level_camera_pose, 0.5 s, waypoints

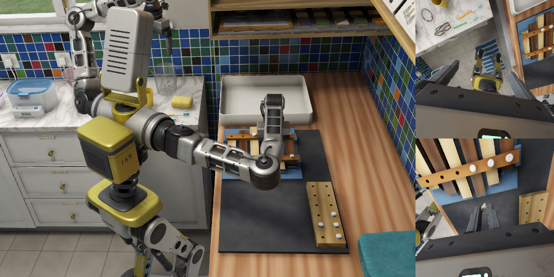R 176 990 1212, 0 100 0, 100 0 -6, 15. L -228 705 1515, 0 100 0, 79 0 -62, 110. Base. Camera 1132, -3 60 80, 100 6 0
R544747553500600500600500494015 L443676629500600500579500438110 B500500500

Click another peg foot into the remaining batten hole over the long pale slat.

R531755573500600500600500494000
